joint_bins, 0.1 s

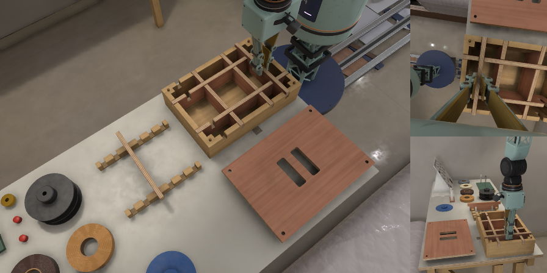R joints -20 32 136 0 11 -71, 522 175 909, 0 0 -100, 100 0 0, 11. Torso joints 147. Camera 997 595 1659, -24 -39 -89, -81 59 -4

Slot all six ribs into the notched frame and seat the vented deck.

128 129 128 128 127 128 0 128
